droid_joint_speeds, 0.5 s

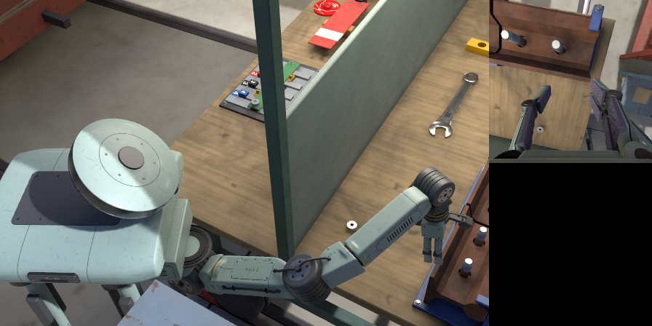R joints 26 112 -79 58 -81 103 53, 866 58 233, 16 1 -99, -31 -95 -6, 66. Torso joints 600. Base. Camera 569 -830 1507, -13 68 -73, 99 9 -10

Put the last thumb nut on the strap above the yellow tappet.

[0.39, -0.12, 0.18, 0.98, -0.14, -0.47, -0.06, 0.45, 0.000, 0.000, 0.000, 0.000]
